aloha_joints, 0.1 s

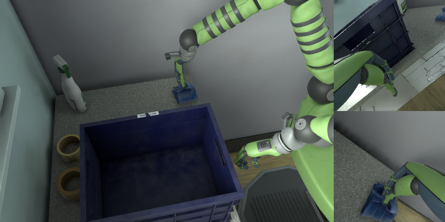R joints 3 18 -15 103 -39 53 92, 556 -455 967, -2 34 -94, 6 -94 -34, 3, tips 14 27 147, 23 43 144, 6 47 143. L joints -59 16 -14 134 -72 31 93, 419 -20 994, 0 0 -100, -98 18 0, 21, tips 15 -23 147, 23 -59 144, 6 -59 143. Torso joints 431. Camera 765 387 1885, -10 -61 -79, -98 19 -3
[-1.024, 0.276, -0.246, 2.346, -1.260, 0.541, 1.625, 0.18, 0.015, -0.023, 0.147, 0.023, -0.059, 0.144, 0.006, -0.059, 0.143, 0.052, 0.311, -0.262, 1.805, -0.683, 0.927, 1.597, 0.02, 0.014, 0.027, 0.147, 0.023, 0.043, 0.144, 0.006, 0.047, 0.143, 0.431]

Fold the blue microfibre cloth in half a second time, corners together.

[-1.024, 0.276, -0.246, 2.346, -1.260, 0.541, 1.625, 0.18, 0.015, -0.023, 0.147, 0.023, -0.059, 0.144, 0.006, -0.059, 0.143, 0.059, 0.313, -0.262, 1.800, -0.681, 0.923, 1.584, 0.00, 0.016, 0.040, 0.146, 0.021, 0.035, 0.140, 0.005, 0.044, 0.142, 0.431]
